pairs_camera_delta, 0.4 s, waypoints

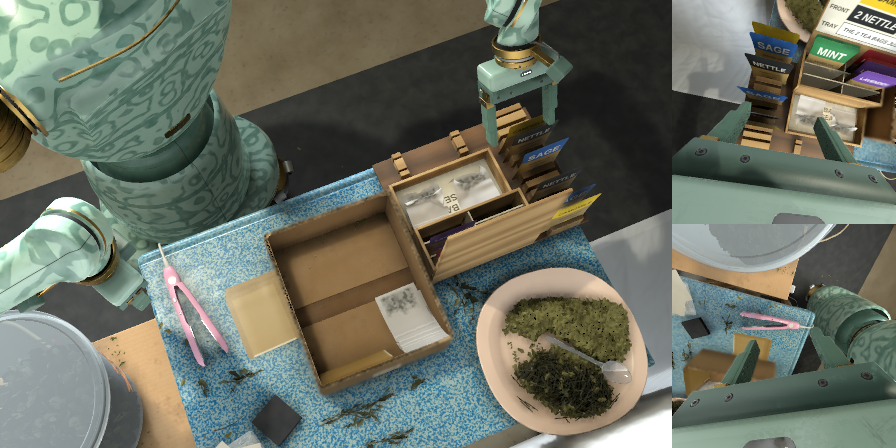R -295 80 970, -2 30 95, -77 -61 18, 72. L 291 -154 1117, 21 74 64, -93 36 -12, 89. Base. Camera 1147, -2 -34 -94

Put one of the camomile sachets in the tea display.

R: position x=+0 y=+0 z=+0 rotation rx=-0.1 ry=+0.1 rz=+0.4 | L: position x=+24 y=-32 z=+12 rotation rx=-0.4 ry=+0.4 rz=+0.1 | base forward=+0 left=+0 turn_left=+0.1
